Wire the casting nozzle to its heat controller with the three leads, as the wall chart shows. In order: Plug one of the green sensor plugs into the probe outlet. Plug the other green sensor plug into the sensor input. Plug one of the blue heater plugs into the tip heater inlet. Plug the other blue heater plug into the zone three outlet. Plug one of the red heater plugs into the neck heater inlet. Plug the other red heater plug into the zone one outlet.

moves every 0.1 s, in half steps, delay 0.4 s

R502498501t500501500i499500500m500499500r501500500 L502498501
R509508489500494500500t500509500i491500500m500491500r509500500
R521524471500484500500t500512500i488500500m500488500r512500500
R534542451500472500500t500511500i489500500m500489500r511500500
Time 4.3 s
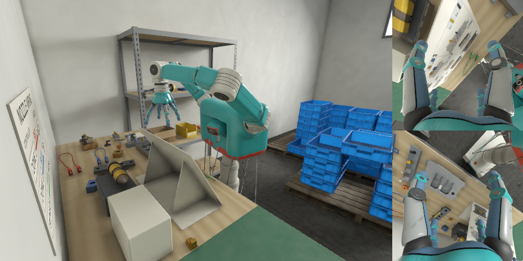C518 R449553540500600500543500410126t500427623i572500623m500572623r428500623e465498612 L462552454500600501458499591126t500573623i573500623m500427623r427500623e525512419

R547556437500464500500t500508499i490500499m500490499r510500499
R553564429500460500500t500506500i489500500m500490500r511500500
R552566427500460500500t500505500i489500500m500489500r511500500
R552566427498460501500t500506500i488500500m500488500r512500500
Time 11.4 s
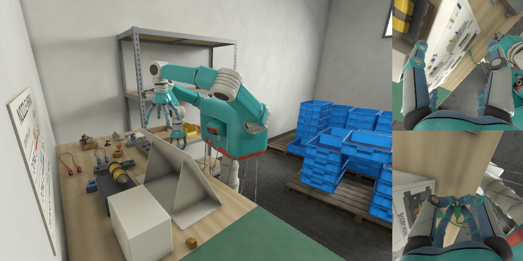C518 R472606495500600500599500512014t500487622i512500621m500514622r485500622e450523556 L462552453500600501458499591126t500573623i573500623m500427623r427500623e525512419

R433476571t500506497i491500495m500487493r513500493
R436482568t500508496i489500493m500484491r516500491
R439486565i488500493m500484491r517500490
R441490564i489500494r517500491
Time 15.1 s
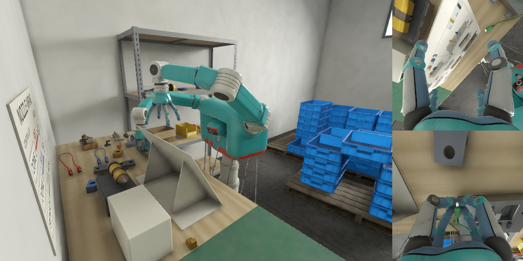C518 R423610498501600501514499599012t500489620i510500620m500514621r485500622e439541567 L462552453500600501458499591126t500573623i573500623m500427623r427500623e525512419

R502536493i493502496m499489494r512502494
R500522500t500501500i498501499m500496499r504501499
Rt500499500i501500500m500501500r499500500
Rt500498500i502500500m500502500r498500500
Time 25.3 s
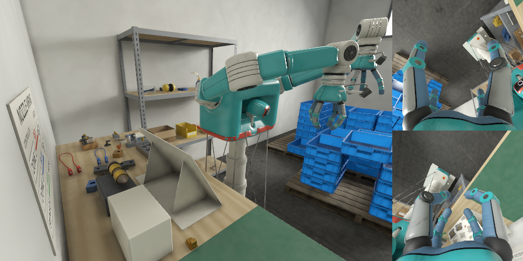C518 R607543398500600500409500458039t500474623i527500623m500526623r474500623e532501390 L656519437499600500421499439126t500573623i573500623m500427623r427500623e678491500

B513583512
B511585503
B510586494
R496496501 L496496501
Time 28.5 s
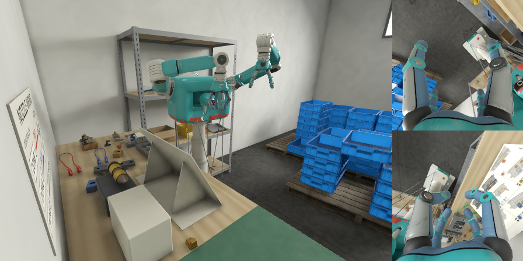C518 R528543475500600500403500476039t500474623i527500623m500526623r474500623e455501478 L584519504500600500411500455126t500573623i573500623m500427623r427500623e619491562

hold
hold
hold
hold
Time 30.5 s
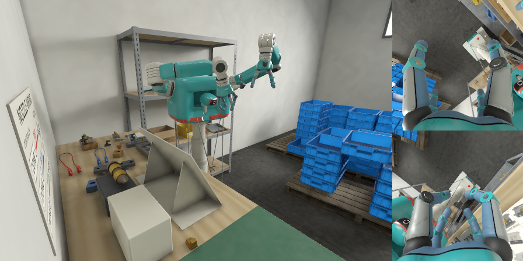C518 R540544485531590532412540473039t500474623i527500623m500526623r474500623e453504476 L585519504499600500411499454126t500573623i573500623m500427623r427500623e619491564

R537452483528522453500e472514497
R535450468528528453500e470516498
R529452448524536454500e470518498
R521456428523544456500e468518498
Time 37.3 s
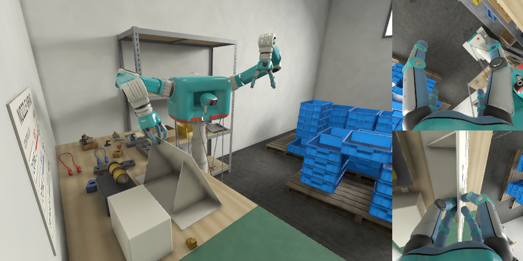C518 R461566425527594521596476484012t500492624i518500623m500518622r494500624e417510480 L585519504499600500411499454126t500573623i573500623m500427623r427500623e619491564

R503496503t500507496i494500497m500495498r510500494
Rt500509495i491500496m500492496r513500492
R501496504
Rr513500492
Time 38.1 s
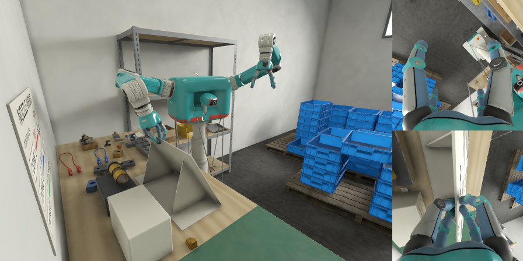C518 R461566425527594521596476484005t500493623i512500621m500512621r494500624e417510480 L585519504499600500411499454126t500573623i573500623m500427623r427500623e619491564

hold
R512496497
R526496491
R539496499t500509495i492500496m500494497r514500492
R546498514i493500496e513490496
R549498528r513500492
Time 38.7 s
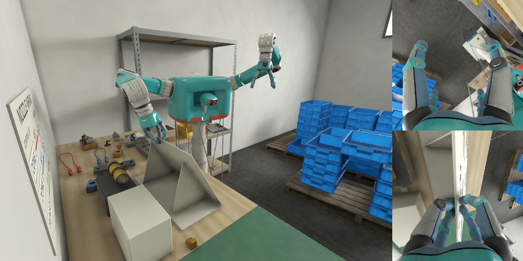C518 R462566425527594521596476484005t500493623i512500621m500512621r494500624e417510480 L585519504499600500411499454126t500573623i573500623m500427623r427500623e619491564

R555498534i494500497
R553498533
R545498529500502500500 L501498502
R525498516i493500496r514500492
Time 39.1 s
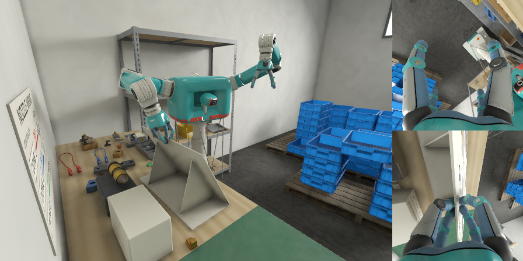C518 R470566425527594521596476484005t500493623i511500621m500512621r494500624e422510479 L585519504499600500411499454126t500573623i573500623m500427623r427500623e619491564

R506496507t500507496i495500497m500496498r510500494
R496496501t500502499i498500499m500499499r504500498
R494496500t500499500i501500500m500501500r499500500
R496496499t500498500i502500500m500502500r498500500
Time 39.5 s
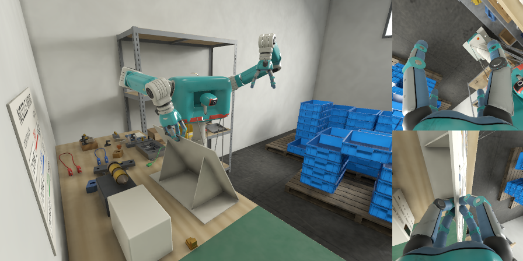C518 R480566431527594521596476484005t500493623i511500621m500512621r494500624e422508479 L585519504499600500411499454126t500573623i573500623m500427623r427500623e619491564

R496494499t500497499i504500500m500504500r497500499
Rt500496499i505500500m500505500r496500499
Rt500486500i514500502m500514502r483500499
Rt500479500i522500502m500522502r477500500
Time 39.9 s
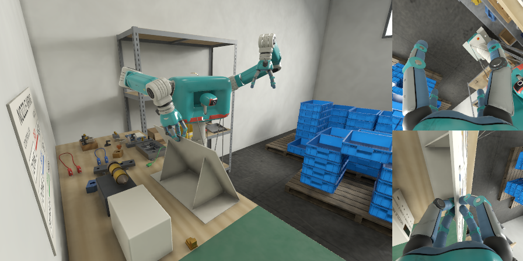C518 R480566431527594521596476483008t500492624i512500621m500513621r493500624e422508479 L585519504499600500411499454126t500573623i573500623m500427623r427500623e619491564

Rt500479500i521500502m500521502r477500500
Ri512500501m500513501r485500500
Rt500494500i503500500m500504500
Rm500498500
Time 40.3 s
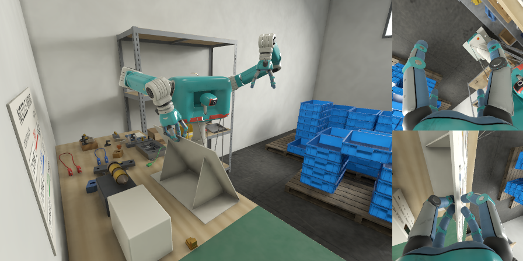C518 R480566431528594521596476484025t500483623i520500622m500521622r484500623e422508479 L585519504499600500411499454126t500573623i573500623m500427623r427500623e619491564

R496490499r499500500
R488472493
R476456488499500502500t500504500i496500500m500495500r504500500
R462454492497502505500t500508498i490500498m500491498r510500498
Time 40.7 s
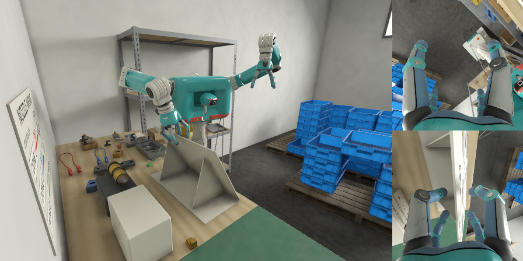C518 R480566431527594521596476484057t500466623i535500623m500537623r466500623e422508479 L585519504499600500411499454126t500573623i573500623m500427623r427500623e619491564

R446464500493504510500t500501500i499500500m500499500r501500500e472472518
R423486513486508518500t500507499i490500498m500491498r509500498
R408506526482510526500t500499501i502500501m500501501r498500501
R402518536481512528500
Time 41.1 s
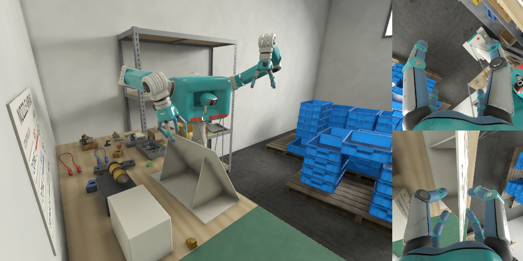C518 R476560429526594520596477483052t500467623i533500623m500533623r467500623e422507479 L585519504499600500411499454126t500573623i573500623m500427623r427500623e619491564

R407524540481512528500i504500501
R416532550487512520500
R425540560493512512500
R434550568498512507500
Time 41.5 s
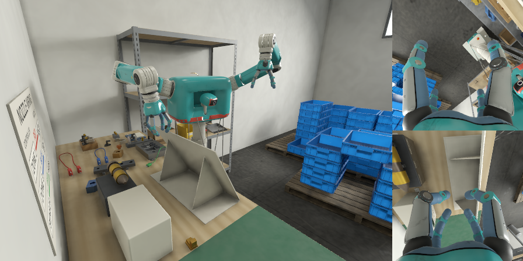C518 R459558432513599509597489479042t500472623i527500623m500528622r472500622e412502485 L585519504499600500411499454126t500573623i573500623m500427623r427500623e619491564

R446556573501512502500
R453558576502512499500
R454558575502512499500
R453558577500512500500
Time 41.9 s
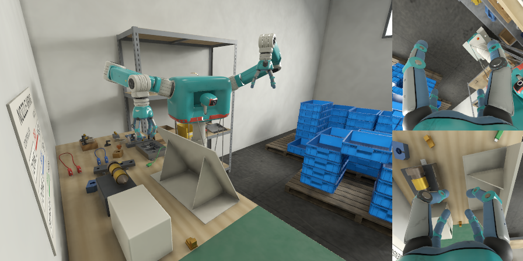C518 R442566443500600500596500471046t500470623i530500623m500530623r470500623e396501496 L585519504499600500411499454126t500573623i573500623m500427623r427500623e619491564

R461558577500510500500
R475562580500512500500
R493564579500512500500
R516564579500512500500
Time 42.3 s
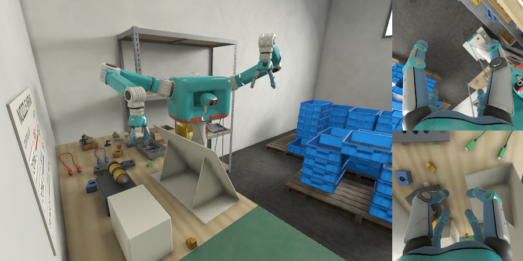C518 R431579458500600500593500463046t500470623i530500623m500530623r470500623e385503508 L585519504499600500411499454126t500573623i573500623m500427623r427500623e619491564

R535560573500512500500
R550556569502512499500
R560554566502512499500
R569552560500512500500e544526426
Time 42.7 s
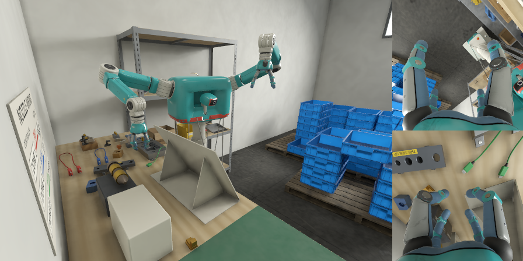C518 R427593475499600500589500455046t500470623i530500623m500530623r469500623e380504517 L585519504499600500411499454126t500573623i573500623m500427623r427500623e619491564

R575548552500512500500e561530412
R580538542500512500500
R579532536500512500500
R563522526500510500500
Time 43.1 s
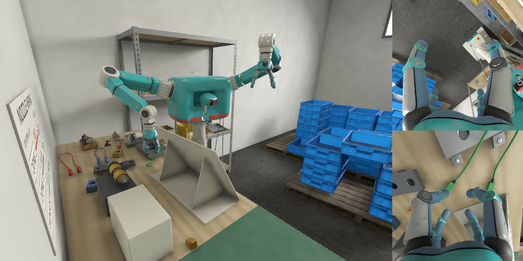C518 R439606490500600500585500447046t500470623i530500623m500530623r469500623e383507510 L585519504499600500411499454126t500573623i573500623m500427623r427500623e619491564

R546514516
R523506508500504500500
hold
hold
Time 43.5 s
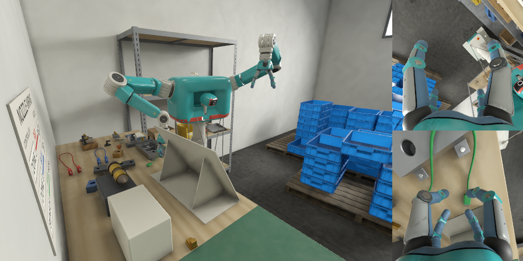C518 R456615498500600500581500441046t500470623i530500623m500530623r469500623e397515492 L586519504499600500411499454126t500573623i573500623m500427623r427500623e619491564

hold
hold
R499518504508500500500
R498536507517500501500
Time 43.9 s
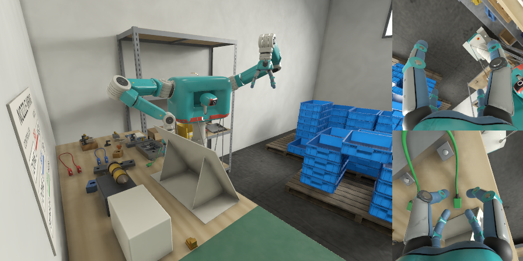C518 R460616500499600500579501439046t500470623i530500623m500530623r469500623e403519486 L585519504499600500411499454126t500573623i573500623m500427623r427500623e619491564

R497542505515500502500
R499534502
R499518502
hold
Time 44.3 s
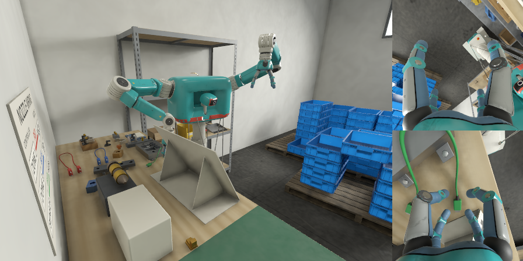C518 R460619500499600504579503439046t500470623i530500623m500530623r469500623e404520486 L585519504499600500411499454126t500573623i573500623m500427623r427500623e619491564

Rt500509500i491500500m500493501r508500501
Rt500512500i488500500m500489501r511500501
Rt500512500i488500500m500489500r511500500
Rt500506500i494500500m500494500r506500500
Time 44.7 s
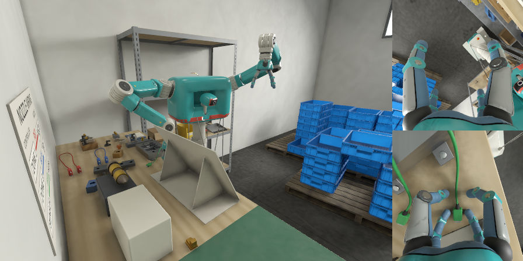C518 R460625501499600509579506439046t500470623i530500623m500529623r470500623e406524484 L585519504499600500411499454126t500573623i573500623m500427623r427500623e619491564

Rt500503500i495500500m500495500r506500500
Rt500506497i491500496m500490496r510500496
Rt500513493i481500490m500480490r521500490
Rt500516490i477500485m500474485r526500485
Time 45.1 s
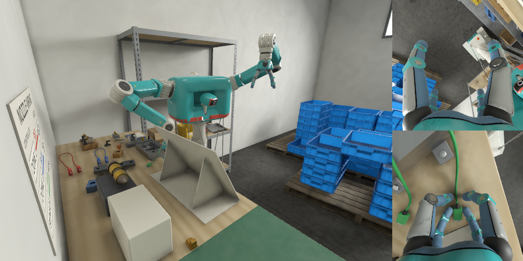C518 R460625500499600508579506439026t500482623i520500624m500521623r478500623e406524484 L585519504499600500411499454126t500573623i573500623m500427623r427500623e619491564

Rt500510494i485500490m500477487r523500487
Rt500501499i496500497m500482490r519500490
hold
Rt500502499i496500498m500481490
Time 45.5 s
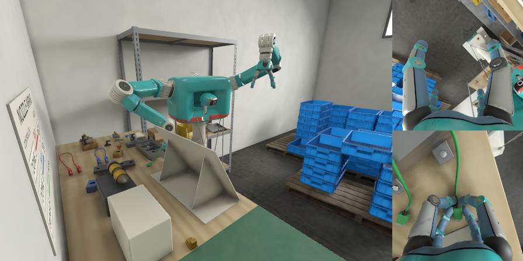C518 R460625500499600509579506439014t500491619i507500618m500519622r481500622e406524484 L585519504499600500411499454126t500573623i573500623m500427623r427500623e619491564

Rt500504497i494500496m500479488r521500488
Rt500506497i492500495m500478487r523500487
hold
Rm500477487
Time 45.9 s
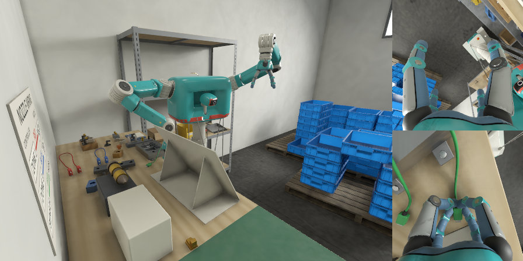C518 R460625500499600509579506439012t500492618i505500616m500518622r481500622e406524484 L585519504499600500411499454126t500573623i573500623m500427623r427500623e619491564

R499496502m500478487
R499488502t500504497i493500496m500479488r522500488
R501476502t500504498i494500497m500480489r521500489
R501464502t500503498r520500489
